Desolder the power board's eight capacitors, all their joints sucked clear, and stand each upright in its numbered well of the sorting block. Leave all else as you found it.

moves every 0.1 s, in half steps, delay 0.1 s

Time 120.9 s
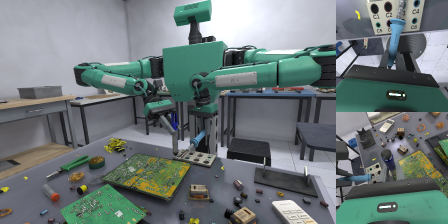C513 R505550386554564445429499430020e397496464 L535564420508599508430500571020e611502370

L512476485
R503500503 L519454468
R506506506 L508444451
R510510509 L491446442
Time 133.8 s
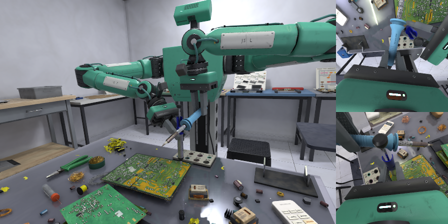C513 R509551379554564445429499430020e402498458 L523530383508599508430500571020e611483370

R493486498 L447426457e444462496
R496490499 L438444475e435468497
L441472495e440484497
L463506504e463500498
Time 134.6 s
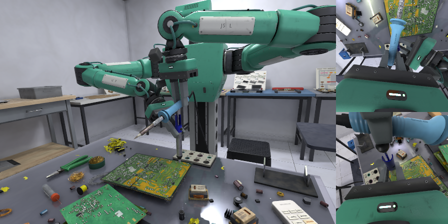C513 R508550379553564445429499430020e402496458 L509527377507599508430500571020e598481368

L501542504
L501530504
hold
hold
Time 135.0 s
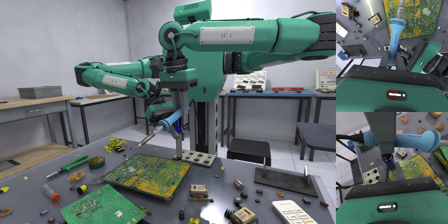C513 R508550379553565445429500430020e402496458 L509531377507599508430499571020e598483368

hold
hold
hold
hold
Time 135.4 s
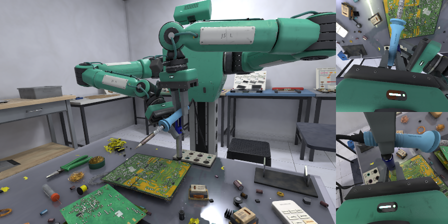C513 R508550379553565445429500430020e402496458 L509531377507599508430499571020e598483368

hold
hold
hold
hold
L503498503
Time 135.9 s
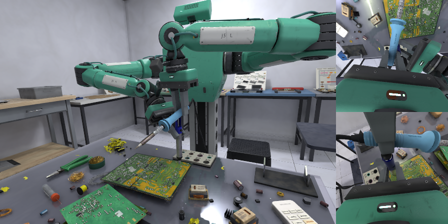C513 R508550379553565445429500430020e402496458 L509531377507599508430499571020e598483368

L505484502
L513478500
L523478498
L535482496
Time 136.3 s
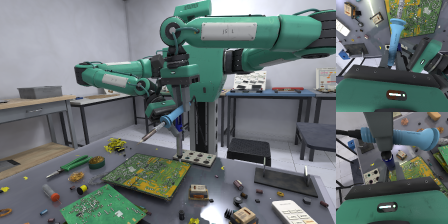C513 R509549379554564445429499430020e402496458 L512527377508599508430500571020e600482369

R501502502 L546490497
L553500513
R503500501 L557508531e553502507
L556516544e549502508
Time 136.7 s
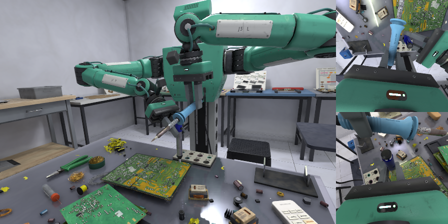C513 R509549378554564445429499430020e402496458 L523528379508599508430500571020e611482370

R503498501 L553524549
L550536553
R503500501 L546548554
L541558558
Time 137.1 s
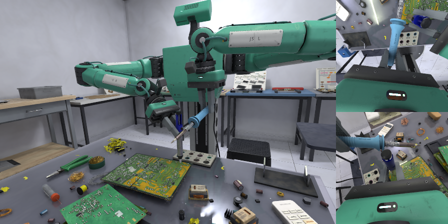C513 R509549378554564445429499430020e402496458 L533536390508599508430500571020e621486372

R503500501 L536564562
L530566562
R503500501 L525566561
L517558555
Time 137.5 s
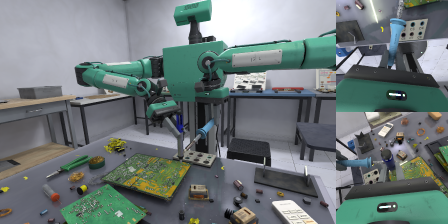C513 R509549378554564445429499430020e402496457 L540551403508599508430500571020e625494373

L506548549e489526498
L500538538e486520496
L496530527e484518497
L493522517
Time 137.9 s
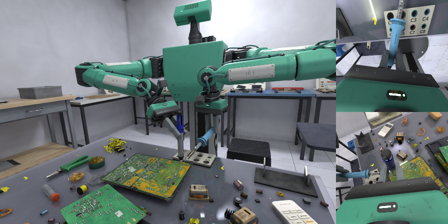C513 R510550378554564445429499430020e403497457 L541561411508599508430500571020e622499373

L491514510
hold
L499500503
hold
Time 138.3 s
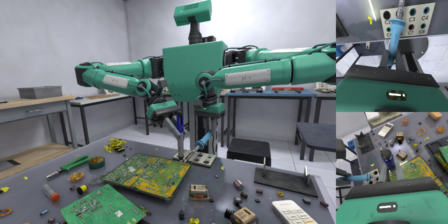C513 R510549378554564445429499430020e402497457 L540563412508599508430500571020e620500372

hold
hold
hold
L499500503
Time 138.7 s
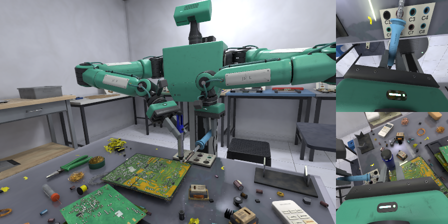C513 R510549378554564445429499430020e402497457 L540563412508599508430500571020e621500372

L497504503
L497506503
L501504504
L501502504
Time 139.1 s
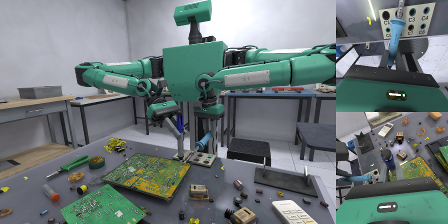C513 R510550378554564445429499430020e402497457 L539564413508599508430500571020e620501372

hold
L501498502
hold
hold
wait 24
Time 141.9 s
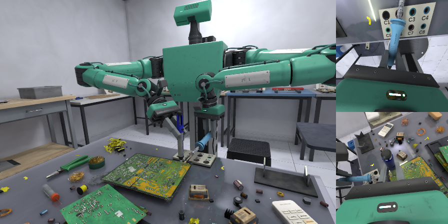C513 R510549378554564445429499430020e402497457 L539564413508599508430500571020e620501372

hold
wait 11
L502494499
L512476485
R501500504 L519456468
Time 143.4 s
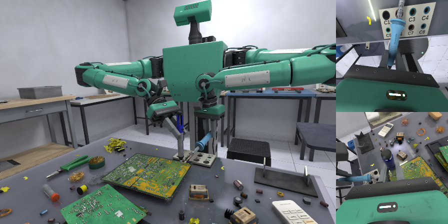C513 R510550378554564445429499430020e402497457 L540563412508599508430500571020e622500373

R507504508 L509444452
R510510511 L491444442
R505512509 L472444438
R499508504 L462446439e478466491
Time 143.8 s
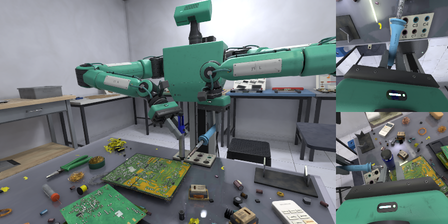C513 R511551379554564445429499430020e403499457 L540552400508599508430499571020e625493373

R499504503 L456454447
L456462458
L463476473
L470490487
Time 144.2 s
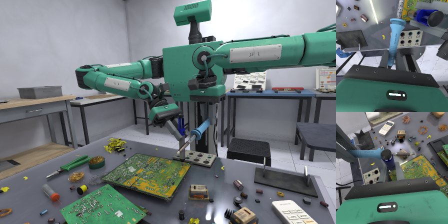C513 R511552379554564445429499430020e403500457 L531543389508599508430500571020e618489371

R501500502 L479498501
L485498512
L493498511
hold
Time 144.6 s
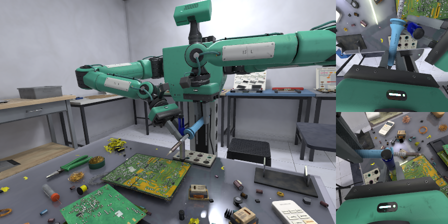C513 R511552379554564445429499430020e403500457 L527542389508599508429500571020e614489370

R501500502
hold
hold
R501496502 L499474492
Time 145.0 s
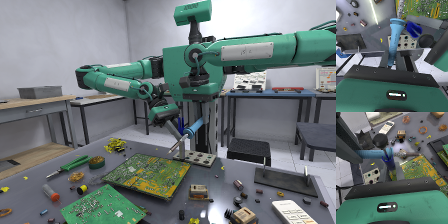C513 R511552380554563445429499430020e403500457 L527542389508599508429500571020e614489370

R501494502 L499450479
R500490500 L490438470
R499486498 L477432464
R495484498e499478498 L460426457
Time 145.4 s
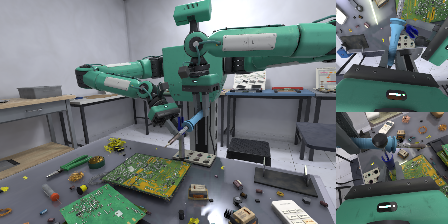C513 R511551379553564445429499430020e403498457 L525532384508599508430500571020e613483370

R492486496 L447424457
R495490498 L440446474
L441474495e440480497
L463508504
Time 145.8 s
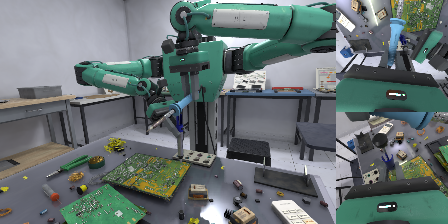C513 R509549378554564445429499430020e402495457 L514519376508599508430500571020e600477369

L487530505
L499544504
L503548503
L501548504
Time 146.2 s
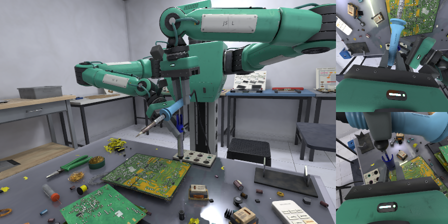C513 R510550378553564445429499430020e403496457 L510526377508599508430500571020e599481369

L501542504
L502530506
hold
hold
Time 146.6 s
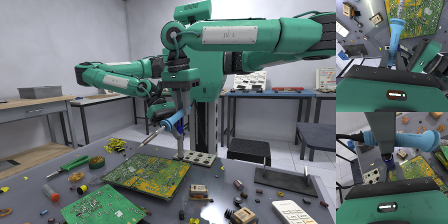C513 R509551378553565445429499430020e403496457 L510531377507599508430499571020e599483368

hold
hold
hold
hold
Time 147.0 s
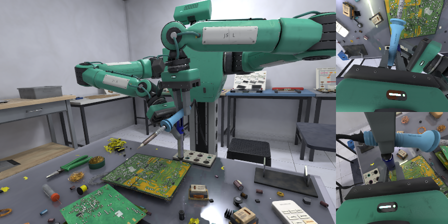C513 R510551378553565445429499430020e403496457 L510531377507599508430499571020e599483368

hold
hold
hold
L503494503
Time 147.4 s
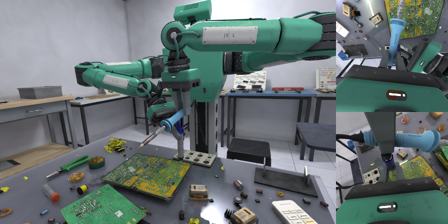C513 R510551378553565445429499430020e403496457 L510531377507599508430499571020e599483368

L504476501
R496490499 L516474497
R488496496 L526476491
R478496491 L531486491
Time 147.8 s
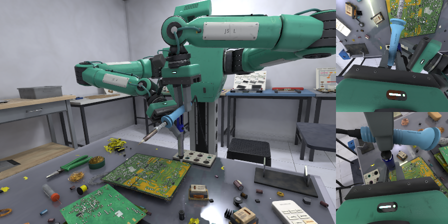C513 R509549378554564445429499430020e402495457 L513527376508599508430500571020e602481369

R468496486 L530494500e528494503
R456494477 L522506514
R446492472 L512516523
R438494468 L502538529
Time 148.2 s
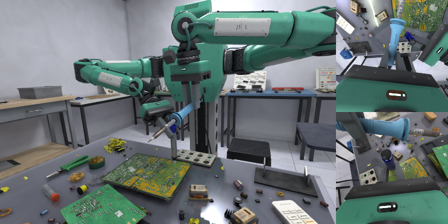C513 R501547373554564445429499430020e400490460 L518528377508599508430500571020e607481369

R438500468 L492558532
R438504468 L484576539
R443506469e494504508 L479586543
R453506474e496510506 L478586548
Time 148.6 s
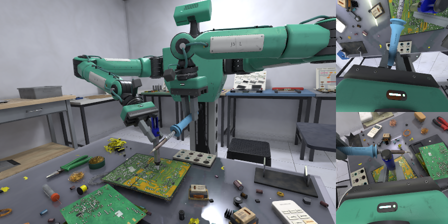C513 R487548365554564445429499430020e398488463 L516542384508599508430500571020e603490368

R464504483 L482578546
R475502490 L486566545
R485502494 L488550538e475524500
L487532524
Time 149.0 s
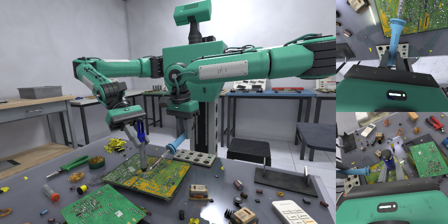C513 R480549361554564445429499430020e397490464 L512559393508599508430500571020e597497368

R500498500 L489520512
L495508504
hold
hold
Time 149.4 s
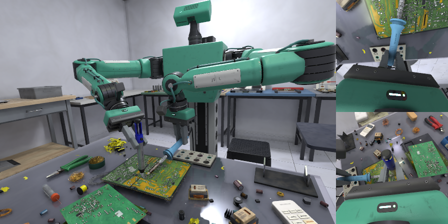C513 R480550361554564445429499430020e397491464 L509563395508599508430500571020e595499368

hold
hold
L501500502
L499504503
